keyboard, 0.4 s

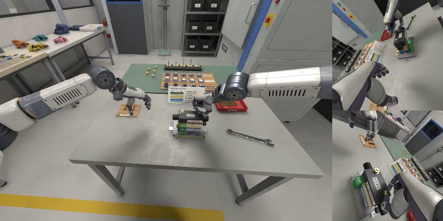R 160 412 427, 0 100 0, -55 0 83, 5, tips 18 32 106, 18 60 108, 7 45 62, -10 42 56, -22 42 51. L -125 404 439, 0 100 0, -85 1 -53, 71, tips 15 -4 125, 21 -89 126, 4 -89 126, -12 -90 122, -28 -92 108. Base. Head -2 43. Camera 533, 0 68 73, 100 0 0

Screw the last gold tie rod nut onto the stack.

R> d1 e36 x5
